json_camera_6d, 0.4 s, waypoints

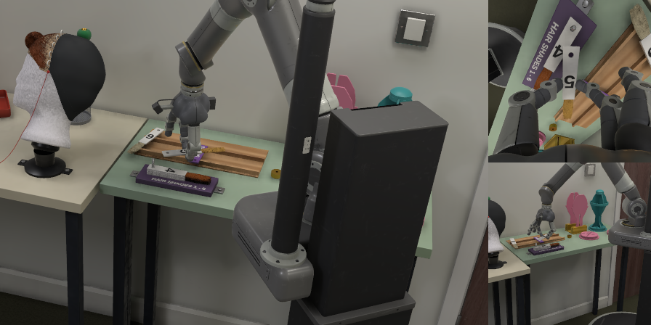R -151 -37 2018, -10 82 56, -31 -56 77, 20, tips 0 -24 176, 30 96 176, 0 20 178, -30 96 176. Base. Camera 1059, 9 -87 -49
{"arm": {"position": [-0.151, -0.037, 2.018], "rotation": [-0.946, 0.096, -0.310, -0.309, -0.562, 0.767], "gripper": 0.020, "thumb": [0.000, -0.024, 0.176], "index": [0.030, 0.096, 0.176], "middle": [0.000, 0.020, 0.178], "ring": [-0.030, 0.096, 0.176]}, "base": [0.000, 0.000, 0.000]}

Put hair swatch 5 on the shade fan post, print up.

{"arm": {"position": [-0.179, -0.026, 1.989], "rotation": [-0.990, -0.123, 0.066, 0.123, -0.548, 0.827], "gripper": 0.006, "thumb": [0.000, -0.015, 0.173], "index": [0.030, 0.096, 0.176], "middle": [0.000, 0.008, 0.174], "ring": [-0.030, 0.096, 0.176]}, "base": [0.000, 0.000, 0.000]}
